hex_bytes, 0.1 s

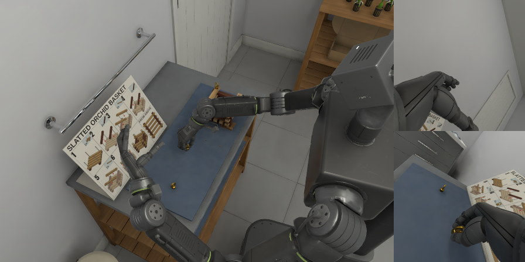R -44 1122 765, 0 100 0, -85 0 -53, 8, tips 12 28 105, 20 48 106, 6 50 106, -8 34 53, -17 33 47. L -142 684 501, 37 -15 92, 90 30 -31, 81, tips 13 10 103, 18 -89 104, 3 -89 105, -11 -90 102, -24 -88 86. Base. Camera 1195, 0 80 60, 100 0 0

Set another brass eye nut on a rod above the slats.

7786CA7B38047F28E9FFF8008008008008008008008008008008008007FC7FE7E9801802809800800800000800800800800800800800800800800800800800800800800800800
